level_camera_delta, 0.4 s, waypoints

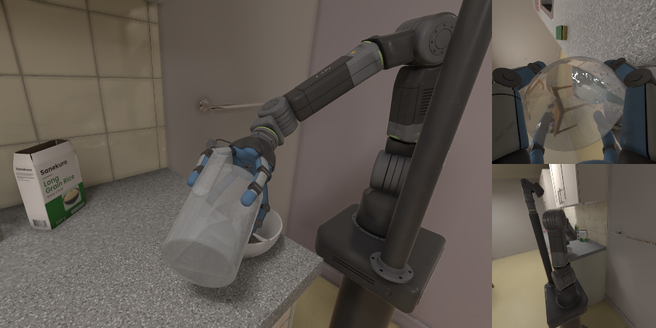R -25 207 345, -41 45 -80, 73 69 2, 108, tips 0 -63 147, 64 -1 147, 0 61 147, -68 0 147. Camera 1253, 2 36 93, 100 -6 0

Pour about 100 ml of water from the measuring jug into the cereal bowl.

R501499504493500502485t499520499i472497499m499469496r532498498
